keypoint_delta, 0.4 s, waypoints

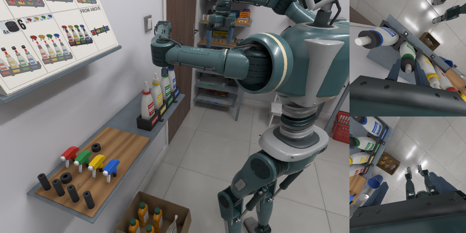R 210 256 993, 0 100 0, 88 0 48, 110. L -52 409 1028, -1 100 0, 7 0 -100, 35. Base. Camera 611, 0 56 83, 100 -1 0

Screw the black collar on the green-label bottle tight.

R500500500 L500501500463500522537501477 B500500500
